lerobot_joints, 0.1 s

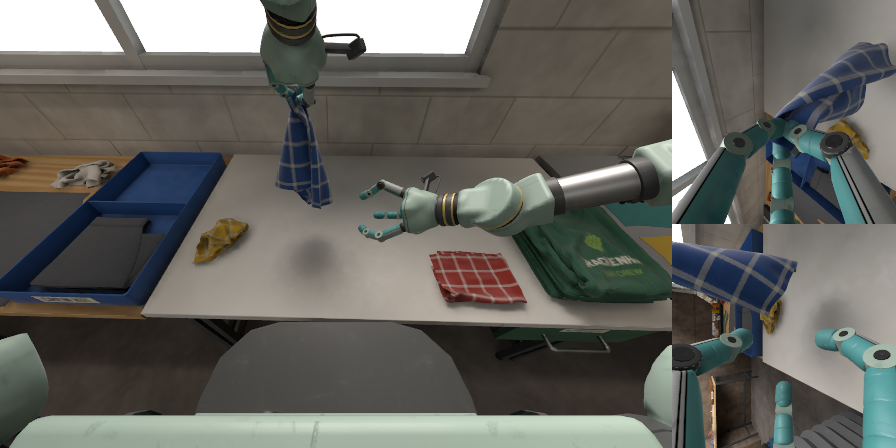R joints 120 49 -140 133 -10 -16 -53, 459 -78 1060, 42 77 -49, -46 -29 -84, 65, tips 0 -41 147, 35 21 146, -35 20 147. L joints 137 17 -113 98 119 -90 140, 571 72 1270, 64 12 -76, -60 -55 -59, 0, tips 0 6 148, 7 -1 149, -8 -7 149. Torso joints 398. Base. Head 0 49. Camera 104 -1 1430, 66 0 -75, 0 -100 0
{"right_j1.pos": 119.6, "right_j2.pos": 49.0, "right_j3.pos": -140.1, "right_j4.pos": 133.0, "right_j5.pos": -9.6, "right_j6.pos": -15.7, "right_j7.pos": -53.4, "right_grip.pos": 46, "right_thumb_x.pos": 0.0, "right_thumb_y.pos": -40.7, "right_thumb_z.pos": 146.5, "right_index_x.pos": 34.9, "right_index_y.pos": 20.6, "right_index_z.pos": 146.2, "right_middle_x.pos": -34.9, "right_middle_y.pos": 20.1, "right_middle_z.pos": 146.7, "left_j1.pos": 137.2, "left_j2.pos": 16.5, "left_j3.pos": -112.6, "left_j4.pos": 98.1, "left_j5.pos": 119.4, "left_j6.pos": -90.2, "left_j7.pos": 139.9, "left_grip.pos": 0, "left_thumb_x.pos": 0.0, "left_thumb_y.pos": 6.3, "left_thumb_z.pos": 147.7, "left_index_x.pos": 6.6, "left_index_y.pos": -1.3, "left_index_z.pos": 148.9, "left_middle_x.pos": -7.8, "left_middle_y.pos": -7.1, "left_middle_z.pos": 149.1, "t1.pos": 397.6, "forward.pos": 0.0, "left.pos": 0.0, "turn_left.pos": 0.0, "pan.pos": 0.0, "tilt.pos": 48.6}

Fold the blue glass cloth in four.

{"right_j1.pos": 121.0, "right_j2.pos": 44.1, "right_j3.pos": -138.0, "right_j4.pos": 137.9, "right_j5.pos": 5.8, "right_j6.pos": -30.2, "right_j7.pos": -44.9, "right_grip.pos": 46, "right_thumb_x.pos": 0.0, "right_thumb_y.pos": -40.8, "right_thumb_z.pos": 146.5, "right_index_x.pos": 35.0, "right_index_y.pos": 20.8, "right_index_z.pos": 146.1, "right_middle_x.pos": -35.6, "right_middle_y.pos": 20.7, "right_middle_z.pos": 146.6, "left_j1.pos": 137.3, "left_j2.pos": 16.5, "left_j3.pos": -112.6, "left_j4.pos": 98.0, "left_j5.pos": 119.4, "left_j6.pos": -90.2, "left_j7.pos": 139.9, "left_grip.pos": 24, "left_thumb_x.pos": 0.0, "left_thumb_y.pos": -18.1, "left_thumb_z.pos": 131.9, "left_index_x.pos": -26.3, "left_index_y.pos": 14.9, "left_index_z.pos": 122.3, "left_middle_x.pos": 24.0, "left_middle_y.pos": 13.8, "left_middle_z.pos": 123.0, "t1.pos": 397.3, "forward.pos": 0.0, "left.pos": -0.1, "turn_left.pos": 0.0, "pan.pos": 0.0, "tilt.pos": 48.6}
